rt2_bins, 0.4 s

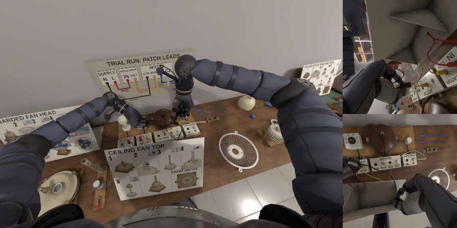R 424 -12 318, -61 32 -72, 61 -39 -69, 0, tips 16 37 125, 19 59 126, 7 45 62, -10 43 56, -22 42 51. L 496 134 190, 27 -66 -70, 90 42 -5, 1, tips 16 -34 124, 16 -56 126, 7 -45 63, -10 -43 56, -22 -41 51. Base. Head 0 50. Camera 127 -1 713, 64 0 -77, 0 -100 0

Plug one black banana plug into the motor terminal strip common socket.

0 132 160 155 119 128 100 255 128 128 128 128 128 128 128 128 128 128 128 128 128 128 128 126 92 75 108 124 129 255 128 128 128 128 128 128 128 128 128 128 128 128 128 128 128 128 128 128 128 128
